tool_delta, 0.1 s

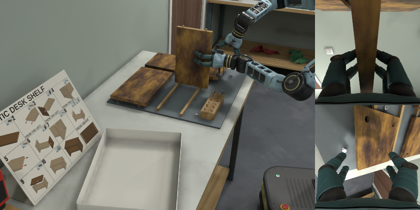R 351 759 1743, -34 93 14, -85 -37 36, 94, tips 18 -55 131, 19 55 131, -19 55 131, -19 -56 131. L 191 686 1586, -92 0 39, -39 0 -92, 8, tips 19 9 130, 19 -16 130, -19 -15 130, -19 9 131. Base. Camera 869, 0 52 86, 100 -1 0

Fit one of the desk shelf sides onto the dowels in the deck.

R502498500498500500498t500502500i500498500m500497501r500502500 L499500500500500500492t500468477i500547456m500546462r500457462 B500500500
